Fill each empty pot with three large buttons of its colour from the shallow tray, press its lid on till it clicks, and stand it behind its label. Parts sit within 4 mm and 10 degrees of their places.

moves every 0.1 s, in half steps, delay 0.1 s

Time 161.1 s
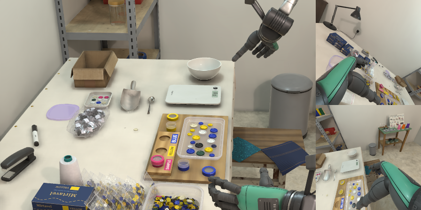C528 R555641605443576532556508582096t515488623i521606624m504606625r487607622l472604602e622555608 L535661473476519595597496526096t515512623i521394624m504394625r487393622l472396602e651680432

hold
Rm500498500
Ri498500500m500481499r500489501l500498501
Ri496500500m500456485r500458494l502476507
Ri495500500m502445462r502437467l506446496
Rm502459456r503450448l507439468
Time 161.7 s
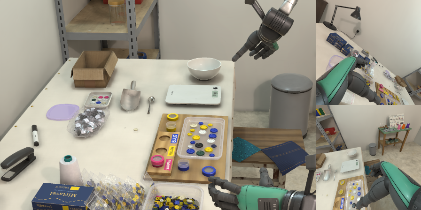C528 R555641605443576532556508582080t515488623i517606624m504561609r488562613l474576609e622555608 L535661473476519595597496526096t515512623i521394624m504394625r487393622l472396602e651680432

Ri498500500m502483469r502477457l505462455
Rl501489465
Rm500499494l500500486
Ri500499500m500500496r500501495l500501494
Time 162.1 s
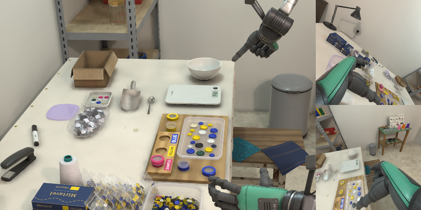C528 R555641605443576532556508582072t515488623i515605624m506543577r490539570l478538563e622555608 L535661473476519595597496526096t515512623i521394624m504394625r487393622l472396602e651680432

R492504509500502500500t500506501i500494501e492510509
R480508521500506500500t500511501i500489501e482526523
R480510521500506500500t500512501i500486498e482526523
Rt500511499i499486492e492514511
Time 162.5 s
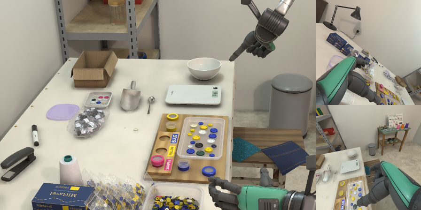C528 R553642608444576533559508581056t515498624i516593625m506544575r490540566l478539560e620559611 L535661473476519595597496526096t515512623i521394624m504394625r487393622l472396602e651680432

Rt500511493i500486484
Rt500512485i501489485
Rt500510484i501490491
Rt501509489i501497498
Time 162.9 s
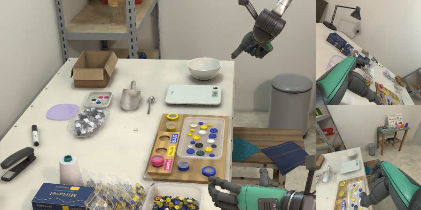C528 R552642609444576534559508580032t516513611i516576608m506544575r490540566l478539560e620560612 L535661473476519595597496526096t515512623i521394624m504394625r487393622l472396602e651680432

R500500502t500505495i500496500
R499500504500502500500t500504498i500497500
R498498512498504502500t500505500
R498498526496510501500t501506499i501495498m500500499r500500499l501500499e513514518
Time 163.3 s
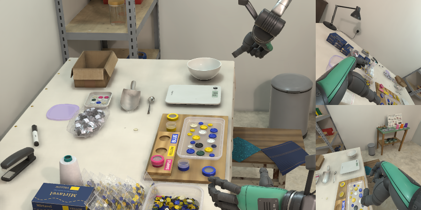C528 R552642610444576534560508580023t516520606i517572608m506544575r490540566l478539560e620560612 L535661473476519595597496526096t515512623i521394624m504394625r487393622l472396602e651680432

R497498542491514503500t500499500i500499500r500500499e522524528
R498502560487518504500t500499500i500499500e530532536
R500510573485524504500t500507498i501492497m500500498r500500498l500500499e533544544
R504522582481526503500t501501500i500501500m500500501r500500501l500500501e535558546
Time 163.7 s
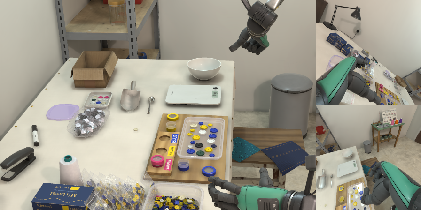C528 R552643622447578535570517570019t516522606i517568607m506544573r490540565l479539559e626567619 L535661473476519595597496525096t515512623i521394624m504394625r487393622l472396602e651680432

R510538587478526500500t501500500m500500501r500500501l500500501e534570548
R512556583474526496500e528582547
R514576575473524493500e519596546
R512598561471520489500e507606540
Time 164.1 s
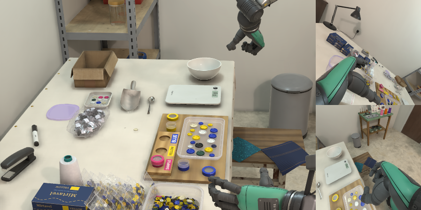C528 R555655639455585528582527551020t517523606i517571607m506544574r490540566l479539560e633584630 L535662473476519595597496526096t515512623i521394624m504394625r487393622l472396602e651680432

R507614542470514485500e493610531
R501628518471506481500e476610520
R491630494473498479500e462606510 Le502502500
R480626474475492478500e447602501
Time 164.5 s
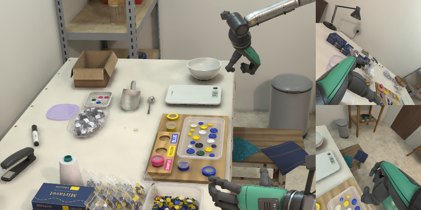C528 R556682643468594510588525541020t517523606i517571607m506544574r490540566l479539560e628607634 L535662473476519595597496526096t515512623i521394624m504394625r487393622l472396602e651680432

R470614460479486478500e435586489
R464600451486480477500e427574477
R456580448492476478500e422558470
R456564450497474481500e423542467
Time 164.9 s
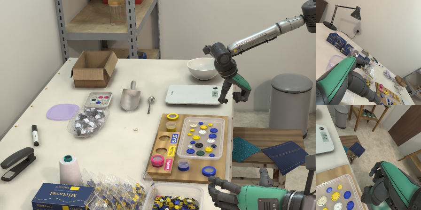C528 R548704633485599495585516550020t517523606i517571607m506544574r490540566l479539560e612624630 L535661473476519595597496526096t515512623i521394624m504394625r487393622l472396602e651680432

R452542457501474484500e425526465
R453526464504476487500e433516464
R456514472508478489500e443506466
R461504479508480491500e452500470
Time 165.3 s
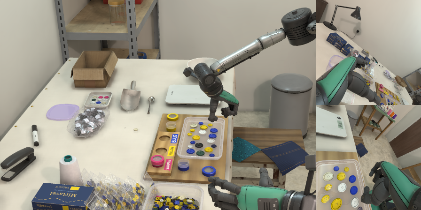C528 R537711625497600496574504567020t517523606i517571607m506544574r490540566l479539560e597628622 L535661473476519595597496526096t515512623i521394624m504394625r487393622l472396602e651681432

R468498486507486493500e462498473
R477496492507490497500e475498481
R487496496504494499500
hold
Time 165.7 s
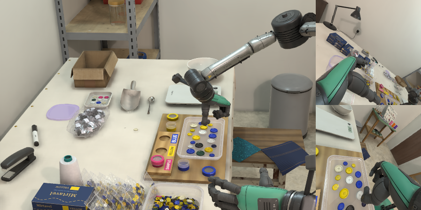C528 R533710623500600500570500572020t517523606i517571607m506544574r490540566l479539560e591628618 L535661473476519595597496526096t515512623i521394624m504394625r487393622l472396602e651680432

hold
hold
R500512502
R499526504
R499538504
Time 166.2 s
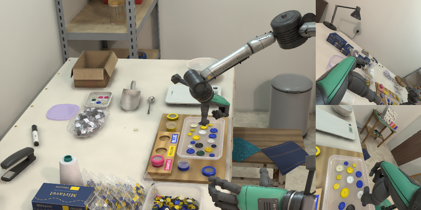C528 R533713624500600500570500572020t517523606i517571607m506544574r490540566l479539560e591629617 L535661473476519595597496526096t515512623i521394624m504394625r487393622l472396602e651680432

R497544504
R497540504
R500534502
R502524502
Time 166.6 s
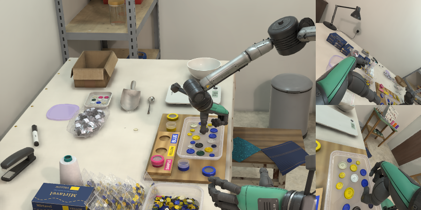C528 R533720625500600500570500572020t517523606i517571607m506544574r490540566l479539560e588633614 L535661473476519595597496526096t515512623i521394624m504394625r487393622l472396602e651680432

R500516500500500502500
R500508500
hold
hold
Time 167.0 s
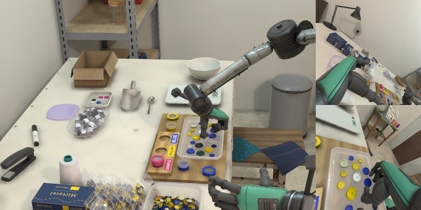C528 R533724625500600500570500572020t517523606i517571607m506544574r490540566l479539560e588634613 L535661473476519595597496526096t515512623i521394624m504394625r487393622l472396602e651680432

R500500500
R502504500
R502508498
R505510497
R507510497
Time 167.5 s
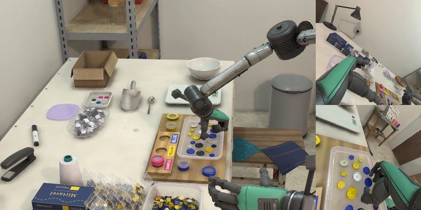C528 R533726624499600500570500572020t517523606i517571607m506544574r490540566l479539560e588635613 L535661473476519595597496526096t515512623i521394624m504394625r487393622l472396602e651680432

R506508499
R506508499
R500498500
Ri499502502
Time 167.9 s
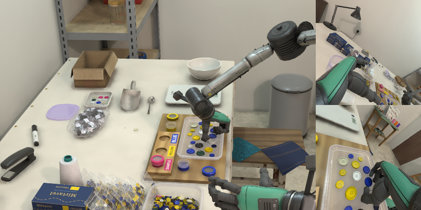C528 R534726624499600500570500572020t517522606i517570607m506544574r490540566l479539560e588635613 L535661473476519595597496526096t515512623i521394624m504394625r487393622l472396602e651680432

hold
Ri500501500
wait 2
Rt500505500i500495500
hold
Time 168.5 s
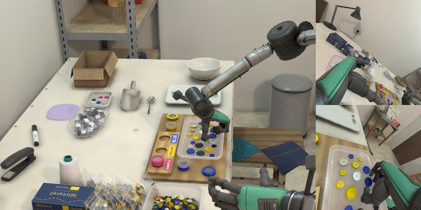C528 R534726624500600500570500572017t517525606i517569607m506544574r490540566l479539560e588635613 L535661473476519595597496526096t515512623i521394624m504394625r487393622l472396602e651680432

hold
Ri500495500
Rt500501500
Rt500497500i500499500
Rt500500499i500499499m500500499r500500499l500500499
Rt500502499i500498498m500500497r500500497l501500497
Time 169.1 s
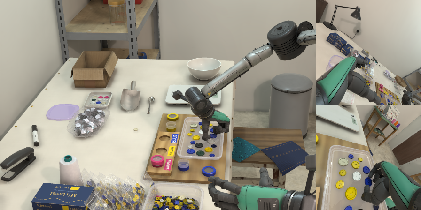C528 R534726624499600500570500572014t517526606i517565607m506544574r490540566l479539559e588635613 L535661473476519595597496526096t515512623i521394624m504394625r487393622l472396602e651680432

R500498500t500504499i500496498
R500490500m500500497r500500497l501500497
R498478500500496498500i501496499m500500497r500500497l500500497
R496466497500486500500m500500497
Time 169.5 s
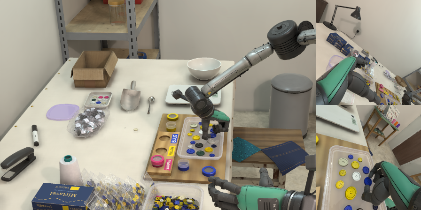C528 R533724624500600500569500572013t517527606i517565607m506544570r490540562l479539556e589634614 L535661473476519595597496526096t515512623i521394624m504394625r487393622l472396602e651680432

R492458485500478500500i501495499m500500497r500500497l500501498
R482458464500470500500
R469468446500464500500m500500497r500501498l500501498
R463484433500464500500
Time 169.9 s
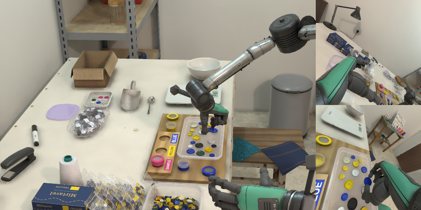C528 R530716618500600500552500585012t517527606i518565608m506544567r490540559l479540554e589630616 L535661473476519595597496526096t515512623i521394624m504394625r487393622l472396602e651680432

R460496426500464500500
R460500426500464500500m500501499r500501499l500501499
R459500428500464500500
R461500429500464500500
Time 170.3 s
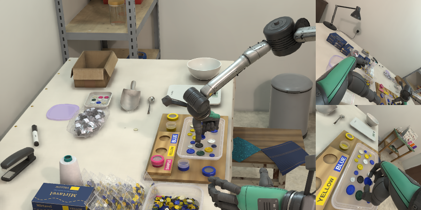C528 R521715602500600500528500596013t517527607i518565608m506545565r490541558l478541552e583631610 L535661473476519595597496526096t515512623i521394624m504394625r487393622l472396602e651680432

R461500429500464500500
R459500428500464500500
R463500433500464500500
R468500440498464502500
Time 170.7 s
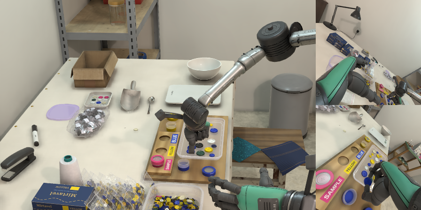C528 R512715587501600501501499600013t517527607i518565608m506545565r490541558l478541552e577632602 L535661473476519595597496526096t515512623i521394624m504394625r487393622l472396602e651680432

R474500453498466502500
R483500467500472500500
R489500480500480500500
hold
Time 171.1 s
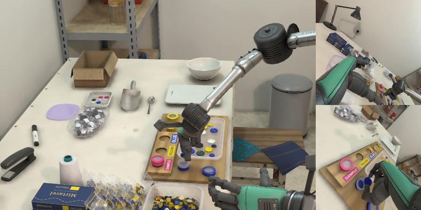C528 R508715579501600500480500598013t517527607i518565608m506545565r490541558l478541552e576632600 L535661473476519595597496526096t515512623i521394624m504394625r487393622l472396602e651680432

R498498500500498502500
hold
hold
R500512500
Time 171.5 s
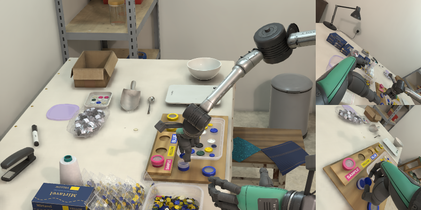C528 R508715579500600500479500598013t517527607i518565608m506545565r490541558l478541552e576632600 L535661473476519595597496526096t515512623i521394624m504394625r487393622l472396602e651680432

R500522502
R500524502
R500518502
R500510500
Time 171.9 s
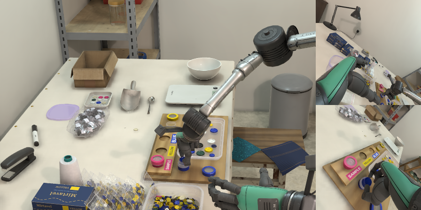C528 R507720580500600500479500598013t517527607i518565608m506545565r490541558l478541552e575634598 L535661473476519595597496526096t515512623i521394624m504394625r487393622l472396602e651680432

hold
hold
hold
R500500500500502500500t500501499i500498499
R500500500500504500500t500501500i500499500
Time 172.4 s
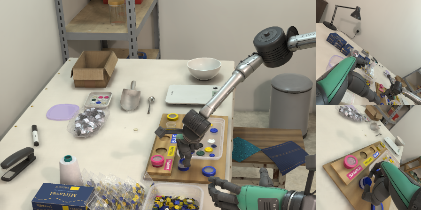C528 R507720579500600500480500598013t517527607i518565608m506545565r490541558l478541552e575634598 L535661473476519595597496526096t515512623i521394624m504394625r487393622l472396602e651680432

Rt500499500i500501500
Rt500498500i500502500
Rt500497500i500503500
R500498500t500496500i500505500
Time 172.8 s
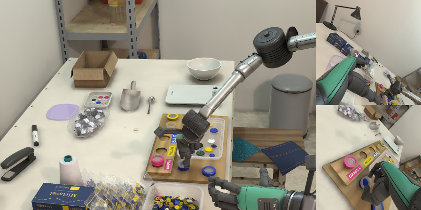C528 R507720579500600500481500598016t517525607i518568608m506545565r490541558l478541552e575634598 L535661473476519595597496526096t515512623i521394624m504394625r487393622l472396602e651680432

R500490500500498500500t499492500i499509499m500499505r500500503l500499503
R500480502498496500500t498487505i498513504m500499507r500500504
R499466504494498499500t498485512i498516512m500499507r500499503
R503456507490500498500t499486515i499512516m500500505r500500502l500500502
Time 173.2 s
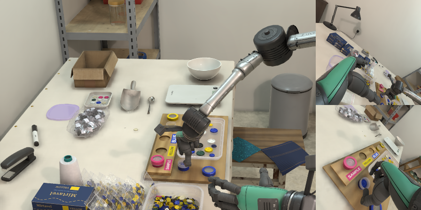C528 R507715580500600497480503598039t515510615i515585617m506543572r490541561l478540555e576632600 L535661473476519595597496526096t515512623i521394624m504394625r487393622l472396602e651680432

R518464523484502497500t500491511r500500502
R531478542480504497500t501496506i500504505r500500502l500500502
R535494546480504497500t500500502r500500502
R530506540481502495500t501499501r500500502l500500502
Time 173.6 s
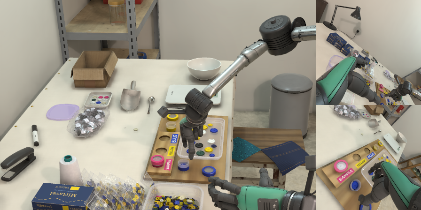C528 R513711586502599486482514597049t516504624i515591625m506544574r490541564l478540557e583628611 L535661473476519595597496525096t515512623i521394624m504394625r487393622l472396602e651680432

R522510528483502495500r500499502l501499503
R513506520486502498500t499499500r500499502
R507502509l501499501
R504500503t499500500
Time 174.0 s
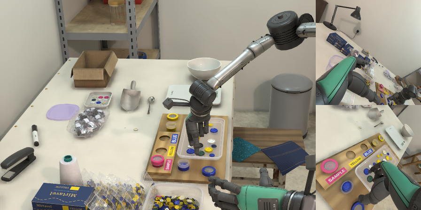C528 R516713590504597476483524595050t515503624i515591625m506544574r490540566l479539560e588627616 L535661473476519595597496526096t515512623i521394624m504394625r487393622l472396602e651680432

hold
hold
R500508502
R500514502
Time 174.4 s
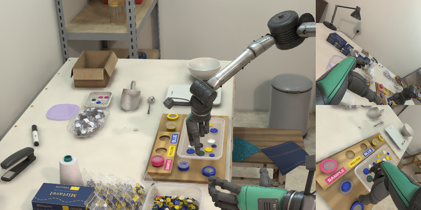C528 R516713590504597476483524596050t515503624i515591625m506544574r490540566l479539560e588628616 L535661473476519595597496526096t515512623i521394624m504394625r487393622l472396602e651680432

R500518502
R500518502500502500500
R500514502
R500510500
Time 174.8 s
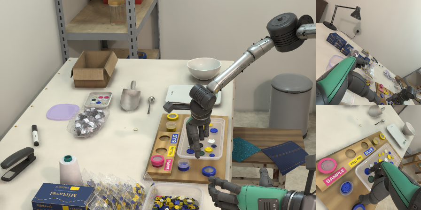C528 R516717591504597476484524596050t515503624i515591625m506544574r490540566l479539560e588629615 L535661473476519595597496526096t515512623i521394624m504394625r487393622l472396602e651680432

R498506502
R497504506
R494504511
R491504517
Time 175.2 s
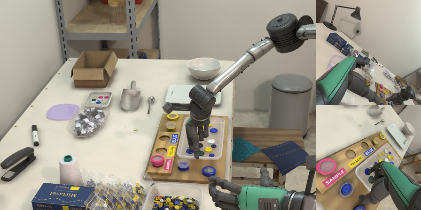C528 R515717592504597477484524596049t515503624i515590625m506544574r490540566l479539560e587629614 L535661473476519595597496526096t515512623i521394624m504394625r487393622l472396602e651680432

R491504519
R491504517
R491504515
R492504511i500502500
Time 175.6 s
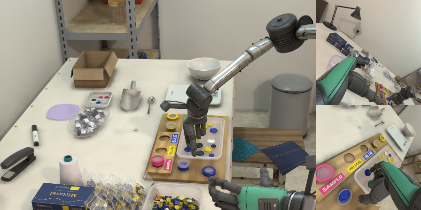C528 R513717595504597477484524596049t515503624i515590625m506544574r490540566l479539560e587629614 L535661473476519595597496526096t515512623i521394624m504394625r487393622l472396602e651680432

hold
Ri500503500
hold
hold
R500494500t500501499i500497496
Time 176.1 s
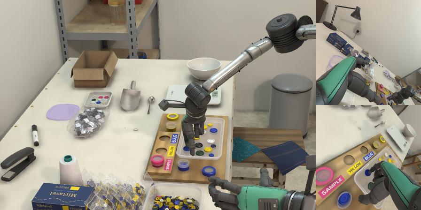C528 R513717596504597477484524596050t515503624i515591625m506544574r490540566l479539560e587629614 L535661473476519595597496526096t515512623i521394624m504394625r487393622l472396602e651680432

R500484500t500506494i500491487
R498476502t501512485i501488483
R500478502500500500500t500511484i501490487
R499490506504500501500t501509488i502491494
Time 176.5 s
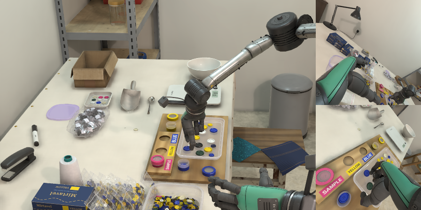C528 R513713596504597476484524596031t516515611i516578609m506544574r490540566l479539560e588628615 L535661473476519595597496526096t515512623i521394624m504394625r487393622l472396602e651680432

R498502512508500501500t500503495i501497499
R497508516512500502500t500502499i500496500
R497510520514500502500t500501500i500499500
R497512520516500503500t500503499i500497499m500500499r500501499l500500499
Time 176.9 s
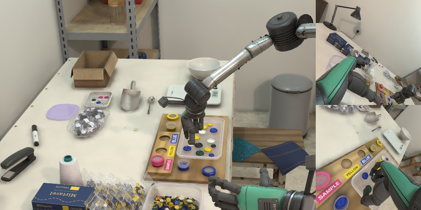C528 R512715601502599485484515598024t516519607i517572608m506544574r490540566l479539560e587628614 L535661473476519595597496526096t515512623i521394624m504394625r487393622l472396602e651680432

R497512518516500503500t500502500i500499500m500500501r499500500l500500501
R497510518516500503500t500500499i500499500l500500501
R497510520514500502500t500502499i500497499m500500499r500500499l500500499
R497510516512500502500t500501500i500500501m500499500r501500500l500500499
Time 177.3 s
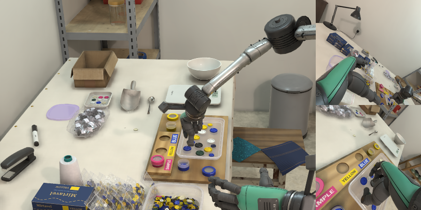C528 R511717605501600495483505598022t516520606i517571607m506544574r490540566l479539560e585630612 L535661473476519595597496526096t515512623i521394624m504394625r487393622l472396602e651680432

R498508512510500502500i500498500m500500499r500500499
Rt501501501i500502501m500500501r500500501l500500501
R502500502502500500500i500501500
Rt500501500
